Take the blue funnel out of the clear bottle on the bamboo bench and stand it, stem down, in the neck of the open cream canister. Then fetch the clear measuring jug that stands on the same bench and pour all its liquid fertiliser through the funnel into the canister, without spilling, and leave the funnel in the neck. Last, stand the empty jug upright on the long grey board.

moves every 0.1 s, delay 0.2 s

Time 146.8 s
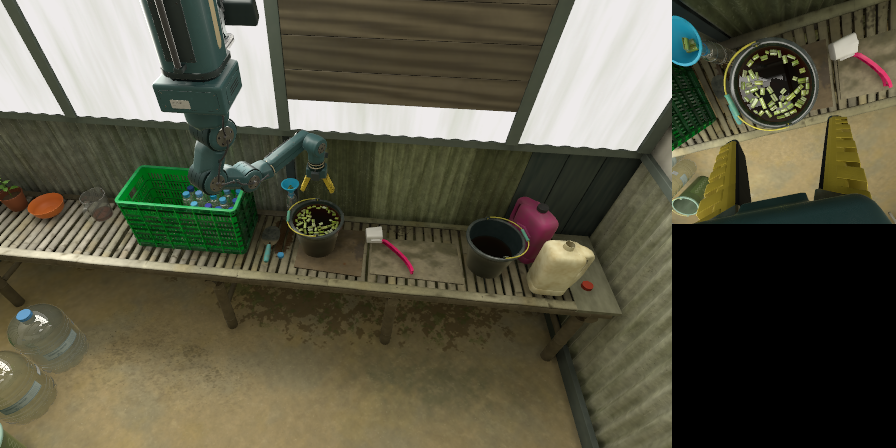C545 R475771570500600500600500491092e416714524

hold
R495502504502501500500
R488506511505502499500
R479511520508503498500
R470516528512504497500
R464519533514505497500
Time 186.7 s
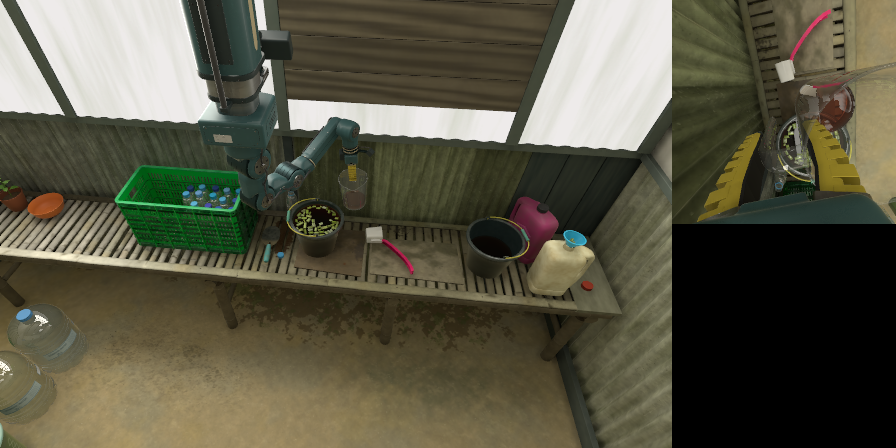C545 R515764590510599507501506400045e455726539

B500456500
B500451501
B500447501
B500444500
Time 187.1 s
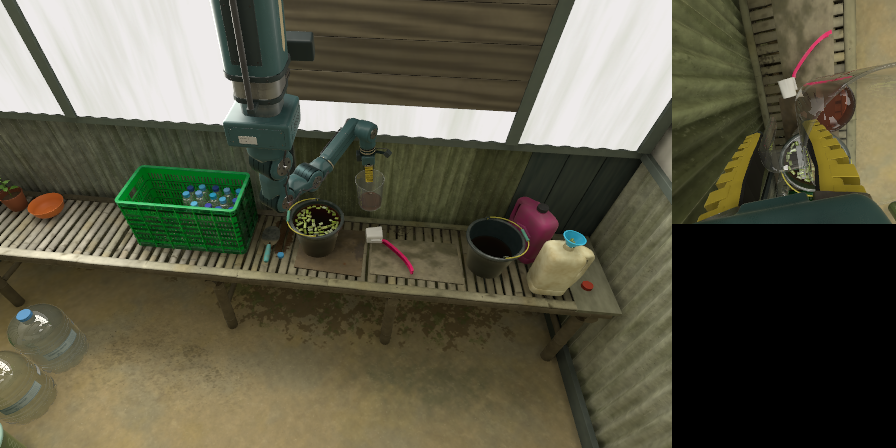C545 R535764588510599507501506400045e474726537

B500441500
B501438500
B501435500
B500433500
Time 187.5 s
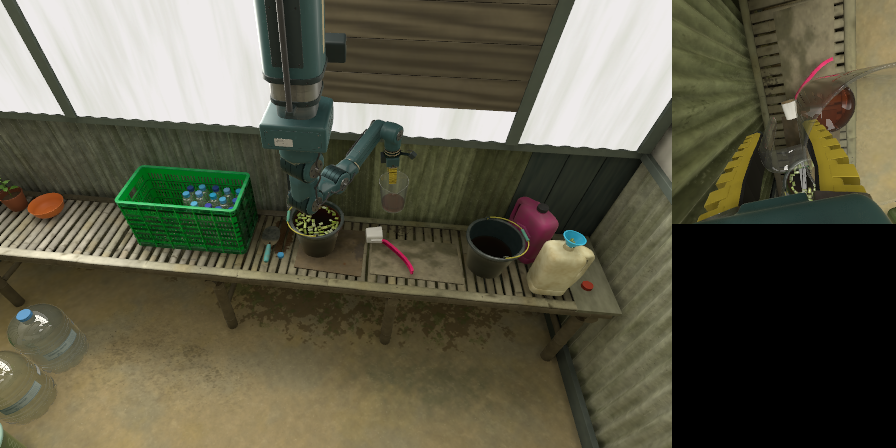C545 R561764586510599507501506400045e500726535

B500431500
B500429500
B500428500
B501428500
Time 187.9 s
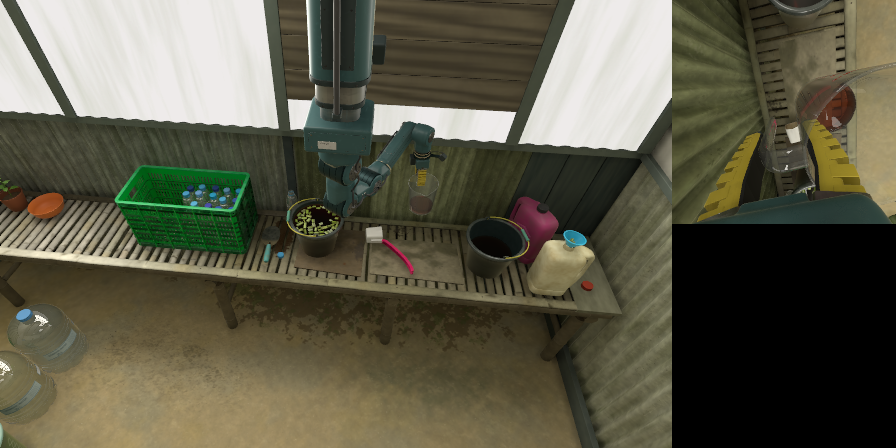C545 R591764583510599507501506400045e531726532

B501427500
B500427500
B500427500
B500428500
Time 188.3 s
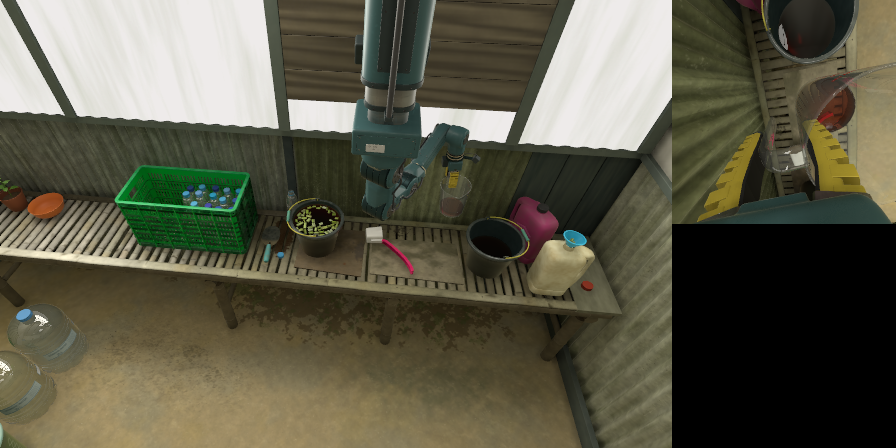C545 R623764580510599507501506400045e563726529

B500429501
B501431501
B501433500
B500435500
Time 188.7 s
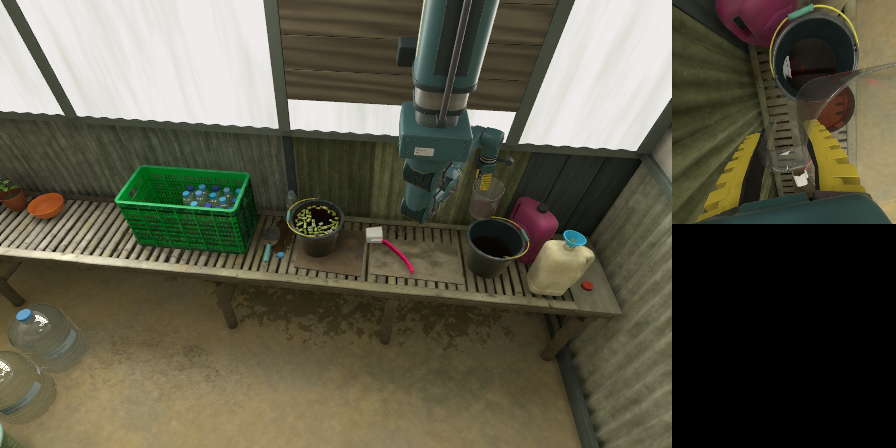C545 R655764577510599507502506400045e594726526

B500438500
B500441500
B500444500
B500447500
